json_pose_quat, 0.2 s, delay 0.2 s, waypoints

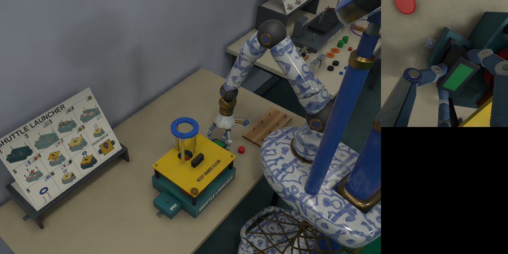R 392 150 840, -11 17 -98, -17 97 18, 46, tips 0 -3 144, 41 22 146, -39 21 146. Base. Camera -394 950 2022, 56 -44 -70, -62 -78 0
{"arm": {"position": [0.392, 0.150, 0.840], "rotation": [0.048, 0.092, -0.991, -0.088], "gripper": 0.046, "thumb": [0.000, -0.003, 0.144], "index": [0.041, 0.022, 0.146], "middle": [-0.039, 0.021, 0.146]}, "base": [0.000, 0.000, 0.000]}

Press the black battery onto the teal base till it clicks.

{"arm": {"position": [0.391, 0.147, 0.839], "rotation": [0.018, 0.091, -0.991, -0.093], "gripper": 0.032, "thumb": [0.000, 0.009, 0.137], "index": [0.011, 0.007, 0.137], "middle": [-0.010, 0.007, 0.136]}}
